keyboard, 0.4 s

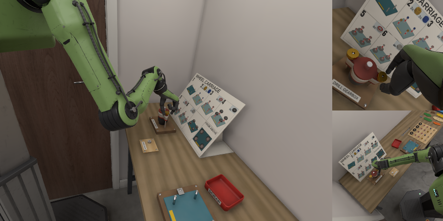R 61 417 754, 3 100 -5, 91 0 41, 15, tips 15 26 124, 15 68 125, 6 43 74, -10 40 66. Base. Camera 533, 6 47 88, 99 -12 0

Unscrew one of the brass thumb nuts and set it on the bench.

> a13 r1 s7 i2 e2 j1
